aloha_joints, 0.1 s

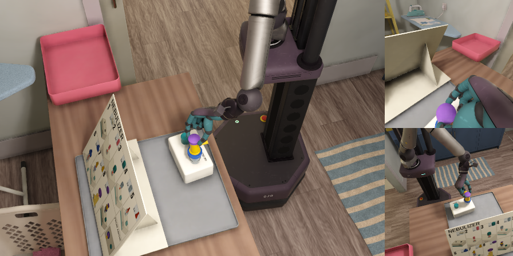R joints -64 35 5 102 116 -57 -7, 391 403 210, 40 36 -85, 65 -76 -2, 22, tips 15 19 124, 15 69 125, 7 44 66, -10 42 58, -21 41 53. Torso joints 733. Base. Camera 488 1184 1345, -7 -58 -81, -99 13 -1
[-1.115, 0.604, 0.087, 1.789, 2.022, -0.989, -0.121, 0.23, 0.015, 0.019, 0.124, 0.015, 0.069, 0.125, 0.007, 0.044, 0.066, -0.010, 0.042, 0.058, -0.021, 0.041, 0.053, 0.733, 0.000, 0.000, 0.000]

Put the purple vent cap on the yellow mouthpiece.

[-1.119, 0.627, 0.084, 1.789, 2.007, -0.979, -0.096, 0.07, 0.015, 0.024, 0.123, 0.016, 0.064, 0.124, 0.007, 0.044, 0.066, -0.010, 0.042, 0.058, -0.021, 0.041, 0.053, 0.733, 0.000, 0.000, 0.000]
